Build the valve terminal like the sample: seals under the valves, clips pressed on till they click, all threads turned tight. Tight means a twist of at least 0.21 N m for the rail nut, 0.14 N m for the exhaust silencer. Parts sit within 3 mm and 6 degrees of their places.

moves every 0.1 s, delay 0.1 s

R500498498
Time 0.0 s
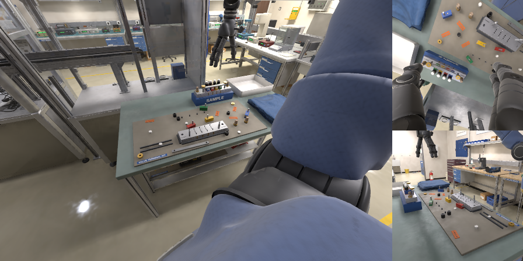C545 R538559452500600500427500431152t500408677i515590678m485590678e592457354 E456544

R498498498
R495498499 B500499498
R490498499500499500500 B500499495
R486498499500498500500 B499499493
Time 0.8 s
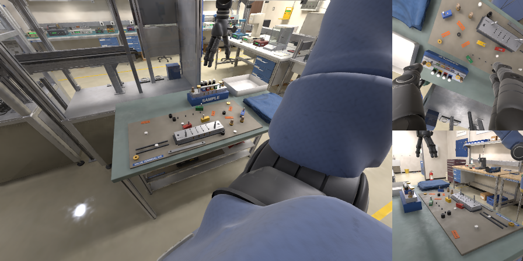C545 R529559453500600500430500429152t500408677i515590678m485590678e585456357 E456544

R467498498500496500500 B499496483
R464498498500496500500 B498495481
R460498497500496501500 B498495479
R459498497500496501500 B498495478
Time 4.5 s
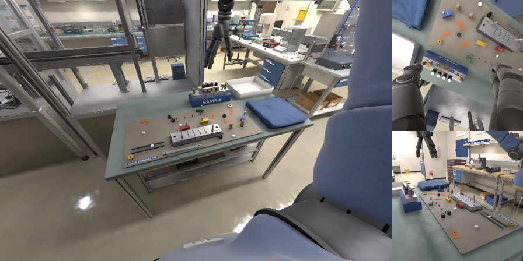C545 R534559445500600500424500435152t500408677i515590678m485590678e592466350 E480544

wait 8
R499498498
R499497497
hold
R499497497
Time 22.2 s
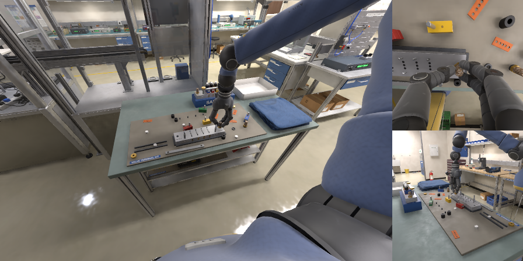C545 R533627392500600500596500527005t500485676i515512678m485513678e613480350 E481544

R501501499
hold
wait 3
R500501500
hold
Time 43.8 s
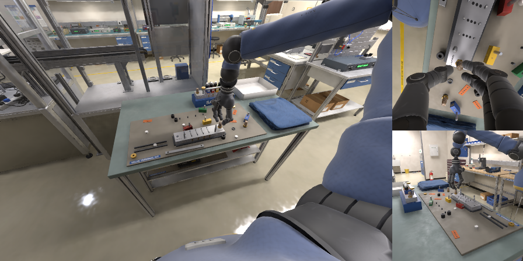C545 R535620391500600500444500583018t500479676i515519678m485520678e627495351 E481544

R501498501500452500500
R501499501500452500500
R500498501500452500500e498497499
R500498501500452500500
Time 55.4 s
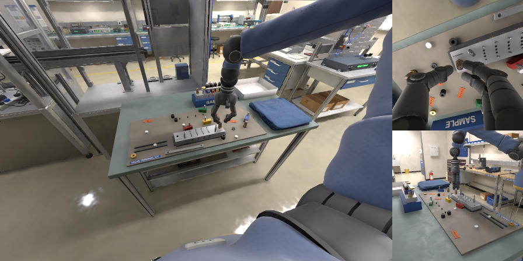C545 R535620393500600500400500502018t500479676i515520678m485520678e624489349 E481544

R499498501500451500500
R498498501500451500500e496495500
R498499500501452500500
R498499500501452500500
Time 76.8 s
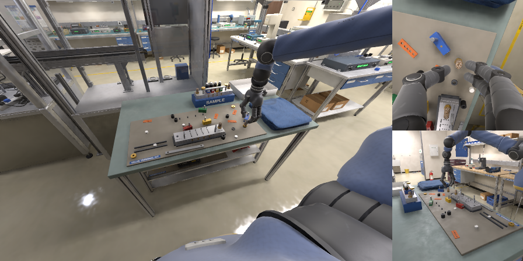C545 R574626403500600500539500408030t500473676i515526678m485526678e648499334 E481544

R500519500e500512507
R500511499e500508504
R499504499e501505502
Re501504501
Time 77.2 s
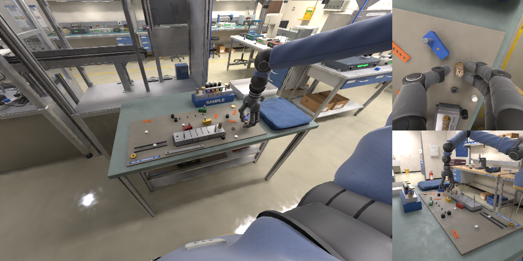C545 R575635403500600500540500408030t500473676i515526678m485526678e647503337 E481544

hold
hold
Rt500503500i500496500m500497500
Rt500504500i500495500m500496500
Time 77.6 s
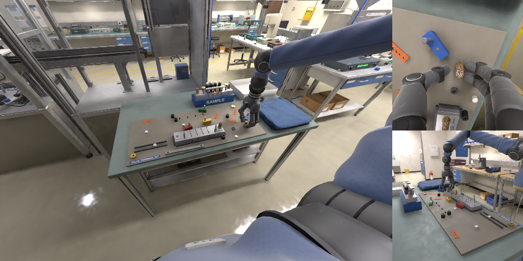C545 R574635404500600500540500408030t500473676i515526678m485526678e647503337 E481544

Rt500504500m500496500
Rt500504500i500495500m500496500
Rt500504500i500495500m500496500
Rt500504500i500495500m500496500
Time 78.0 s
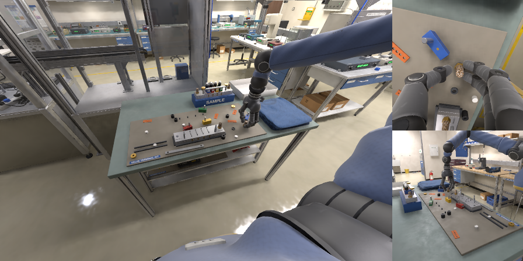C545 R574635404500600500540500408021t500477676i515521678m485521678e647503337 E481544

Rt500504500i500495500m500496500
Rt500504500i500499500m500496500
Rt500504500i500501500m500496500
Rt500504500m500496500
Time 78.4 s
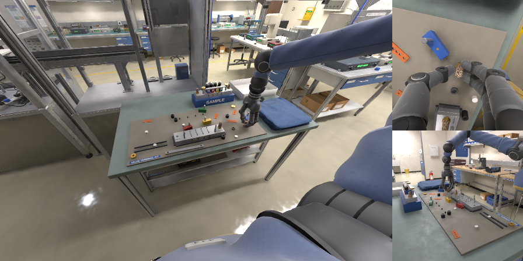C545 R575635404500600500540500408012t500482676i515516678m485517678e647503337 E481544

Rt500499500i500498500m500499500
Rt500503499i500494499m500497499
Rt500506497i500492497m500495497
Rt500508497m500494498
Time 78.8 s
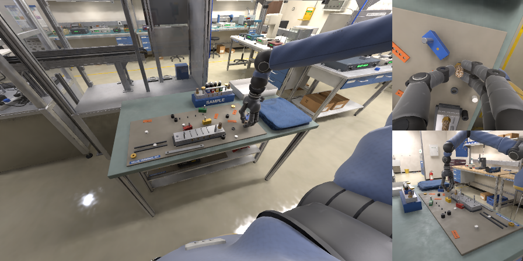C545 R574635404500600500540500408010t500483676i515516678m485516678e647503337 E481544

Rt500506498i500494498
hold
hold
R499492499
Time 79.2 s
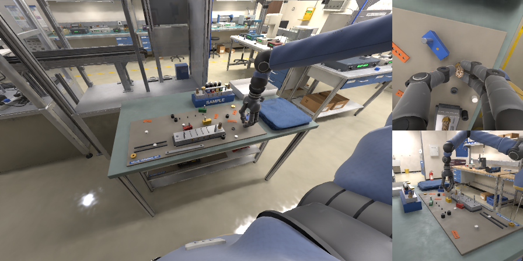C545 R575635404500600500540500408008t500484676i515515678m485515678e647503337 E481544

R499485499
R498475499
R495467498
R485458495
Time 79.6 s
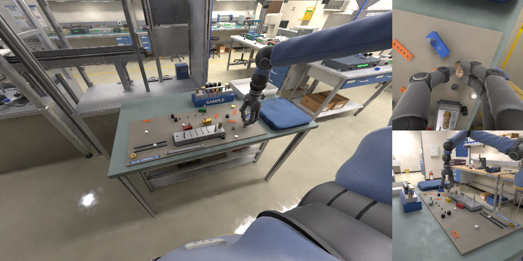C545 R574630404500600500540500408008t500484676i515515678m485514678e648501335 E481544

R474455492t500507497e489480499
R461464489t500508497i500494498m500494498e481480507
R452478486499501500500t500509497e474481514
R447489485m500493497e469484519
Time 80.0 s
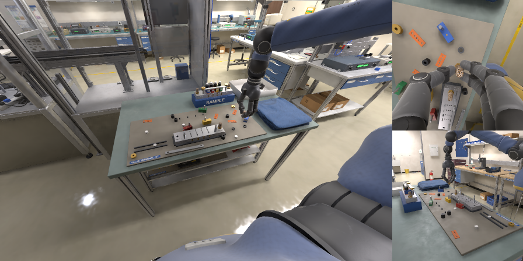C544 R564613401500600501539501408007t500485676i515515678m485514678e643492335 E481544

R445495485i500493497e467487521
R445498484e466489522
R445498484500501501500e465490521
R445498484e463492521
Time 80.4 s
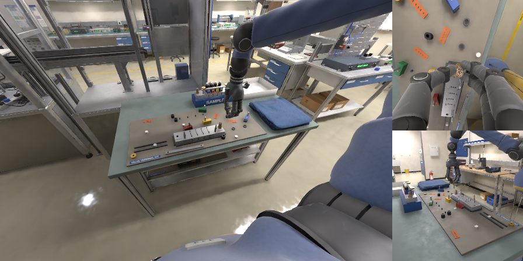C545 R542611395501600500539500408007t500485676i515514678m485514678e628484343 E481544

R444498484e462493521
R444498484e460494520
R444499484e459494519
R445499484500501501500e458495518
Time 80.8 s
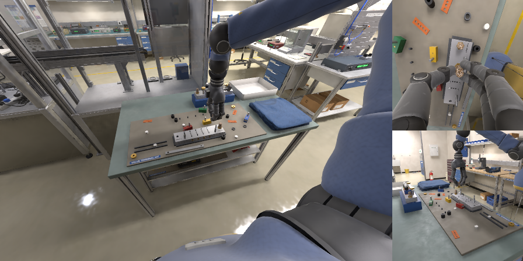C545 R519611388501600500538500407007t500485676i515514678m485514678e610479351 E481544

R444498484e462506521
R444498484e464514524
R447499485e465516523
R457501487e474522523
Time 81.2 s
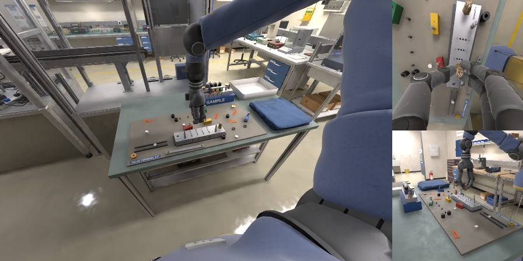C545 R496610382501600500537500407007t500485676i515514678m485514678e592479360 E481544

R468504489t500506498i500496499m500495499e486534524
R475505492t500507497i500495498m500494498e492544526
R476506493500501501500t500506497i500496499m500495498e492554528
R478513493i500495498e492559528
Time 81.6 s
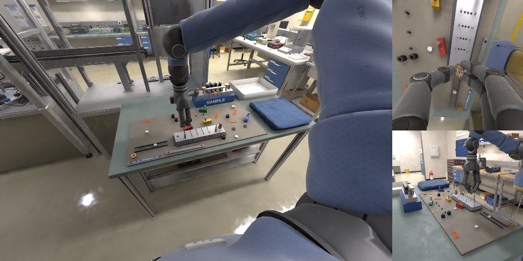C545 R481612378500600500537500407007t500485676i515515678m485515678e583491370 E481544

R485517494t500507497i500494498m500494497e494545520
R494510496500500500500e498522509
Rt500506498i500496499m500495498
R500498498
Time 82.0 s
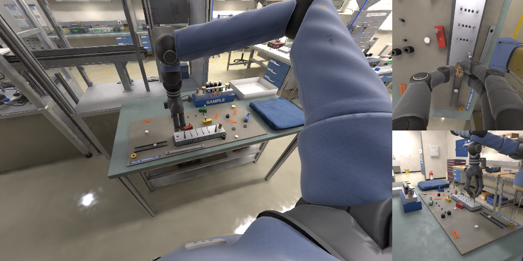C545 R475617376500600500536500407007t500485676i515515678m485514678e580508377 E481544

hold
hold
hold
R502499500 B500501501
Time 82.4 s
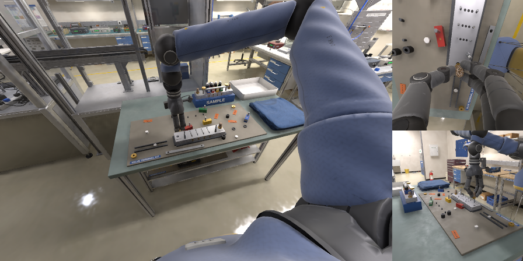C545 R475617376500600500536500407007t500485676i515515678m485515678e580508378 E481544

R505498500500501500500 B500501503
R508498501 B499502506
R512499502500502500500 B499504508
R515499503 B499505510
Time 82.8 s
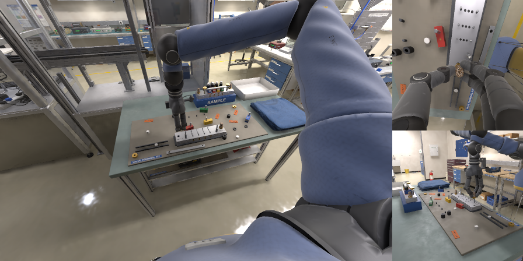C545 R477617377500600500535500406007t500485676i515515678m485515678e582508377 E481544

R518498503500502500500e521505496 B499505512
R521498504500503500500e523508496 B498506514
R524499505500503500500e526506494 B498507515
R526499505500503499500e526505493 B498508517
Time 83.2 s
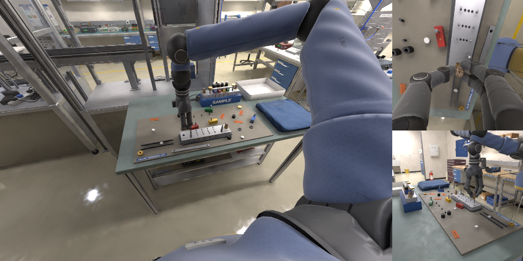C545 R485617379499600500532500405007t500485676i515515678m485515678e591509375 E481544

R529498505500504499500e529506492 B498509519
R530498505500504499500e532507491 B498509520
R532498504501504500500 B498509521
R535499504500505500500 B498510522
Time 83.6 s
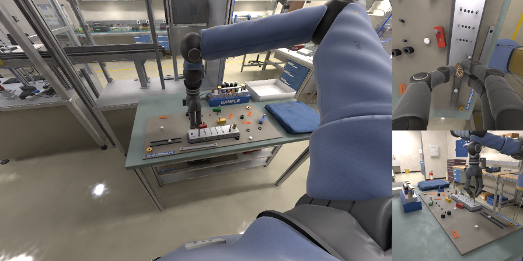C545 R495617381499600500528500404007t500485676i515515678m485515678e601511372 E481544

R537498504500505499500e535508486 B497511523
R537499504500505499500e535510485 B497511524
R537498503500505499500i500495498e537509483 B497511525
R538498502500505499500e536509482 B498511525
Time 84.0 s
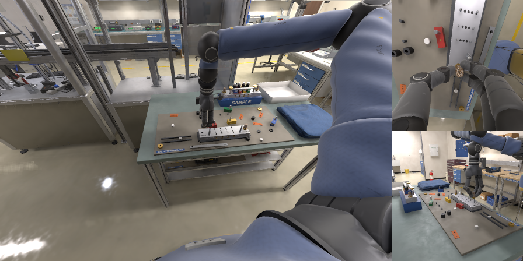C545 R512617384499600500520500402007t500485676i515515678m485515678e617513366 E481544

R538498502500505499500e536510481 B497511525
R538499501500505499500e535511480 B497511524
R538499500500504499500i500496499e534511479 B497511524
R537498500500504499500 B498511524
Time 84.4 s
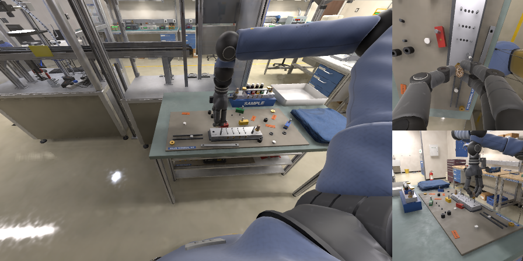C545 R529617385499600500513500401007t500485676i515515678m485515678e631517357 E481544

R535498499500505499500 B498510523
R534499498500505499500e529504477 B497510522
R533499498501504500500e526501476 B497510521
R530498497501503500500e523500477 B498509520
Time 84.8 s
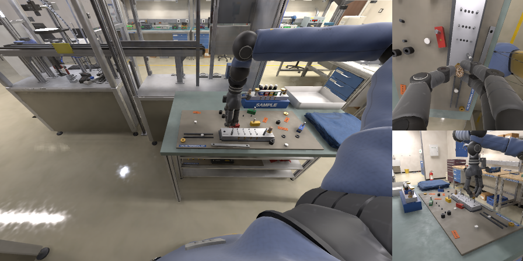C545 R544617385499600500506500400007t500485676i515515678m485515678e644519348 E481544

R528498497500503499500e520502480 B498508518
R526498498500504499500e518502481 B498508517
R523498497500503499500e516502483 B499507515
R520498497500503499500e513500485 B499506513
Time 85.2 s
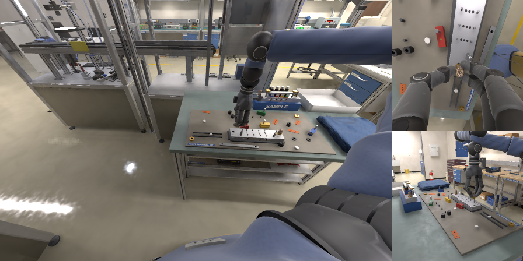C545 R556617385499600500501500400007t500485676i515515678m485515678e653519339 E481544

R517498497e512500486 B499505511
R513498497500502500500e510501488 B499504510
R510498497e509502490 B499503508
R507499498e505501494 B499503505
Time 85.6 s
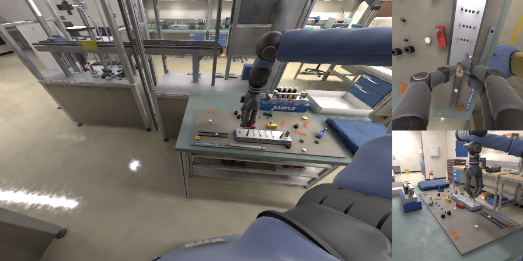C545 R564617384499600500498500400007t500485676i515515678m485515678e658519333 E481544

R504499498
R501498499
hold
R499498499500501500500
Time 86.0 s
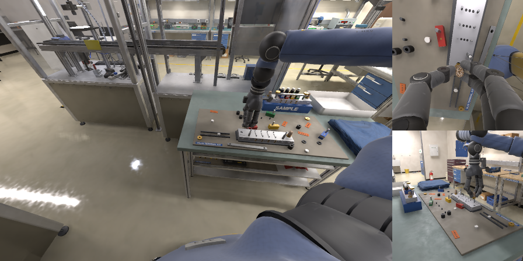C544 R566617384500600500498500400007t500485676i515515678m485515678e659519331 E481544

hold
hold
hold
E495500
E474500
